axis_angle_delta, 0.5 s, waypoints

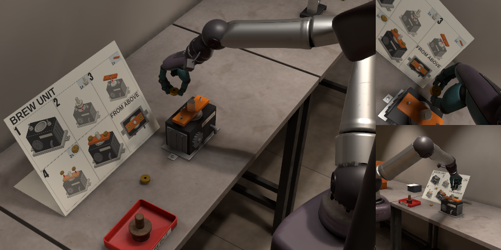R 650 53 183, 1 0 -100, 90 44 1, 19, tips 15 31 124, 24 65 125, 6 64 124, -10 42 56, -22 42 51. Base. Camera -381 792 1167, 60 -45 -66, -61 -79 0

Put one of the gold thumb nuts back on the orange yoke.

position: -4.6 1.2 -2.8; rotation: 0.30 0.94 0.17 0.5; gripper: 0.5; thumb: 0.1 1.0 -0.2; index: -0.2 -0.7 -0.1; middle: 0.0 -0.4 -0.1; ring: 0.0 0.1 -0.1; little: 0.1 -0.2 0.1
base: -0.1 0.0 0.0
